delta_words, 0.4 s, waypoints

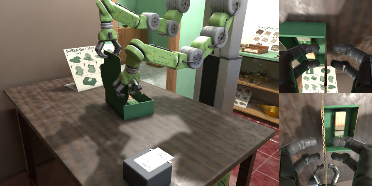R -155 255 1195, 5 100 3, 89 -5 46, 24, tips 18 -21 131, 18 19 130, -18 19 130, -18 -19 130. L -59 386 1020, -20 88 43, -89 2 -46, 24, tips 19 21 130, 18 -19 130, -18 -19 130, -18 19 129. Base. Camera 544, 1 35 94, 100 -2 0

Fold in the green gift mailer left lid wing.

R right 1 up 1 close 8t500506500i500497501m500497501r500503501 L right 0 close 7t500494499i500502501m500503501r500497501 B500500500
